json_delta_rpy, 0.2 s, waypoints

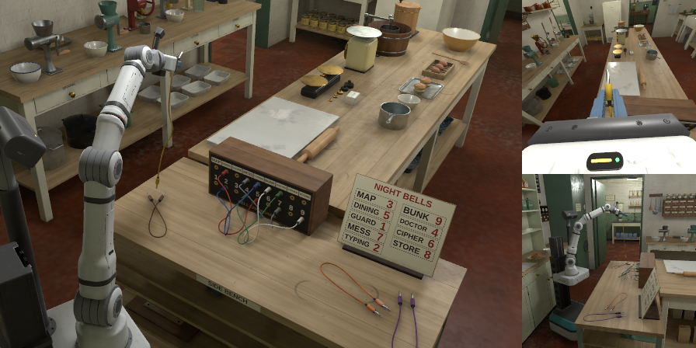R 555 411 619, 80 47 -38, 50 -86 -1, 13. Base. Camera -282 -1109 1297, 53 65 -54, 80 -60 6

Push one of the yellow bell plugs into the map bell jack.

{"arm": {"position": {"x": 21.2, "y": -32.1, "z": -20.6}, "rotation": {"roll": -1.7, "pitch": 2.7, "yaw": -1.0}, "grip": 0.00}}
